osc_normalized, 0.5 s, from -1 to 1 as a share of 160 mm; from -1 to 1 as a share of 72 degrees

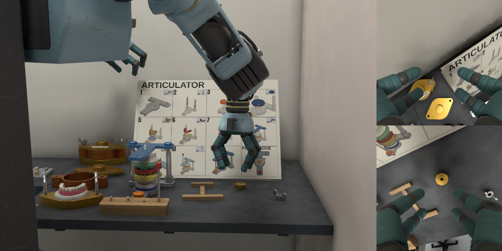R 518 -59 74, -6 -1 -100, 27 -96 -1, 44, tips 18 -30 131, 19 30 131, -19 29 131, -19 -30 131. L 512 320 299, 60 12 -79, 5 -99 -11, 49, tips 18 33 116, 19 -33 116, -19 -32 116, -19 32 116. Base. Camera -428 -743 398, 73 65 -19, 66 -75 -1

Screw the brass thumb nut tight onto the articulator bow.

[0.006, -0.001, -0.012, 0.000, 0.000, 0.000, 0.21, 0.000, 0.000, 0.000, 0.000, 0.000, 0.000, 0.000, 0.000, 0.000, 0.000, 0.000, 0.000, 0.000, 0.000, 0.000, 0.000, 0.000, 0.000, 0.12, 0.000, 0.000, 0.000, 0.000, 0.000, 0.000, 0.000, 0.000, 0.000, 0.000, 0.000, 0.000, 0.000, 0.000, 0.000]
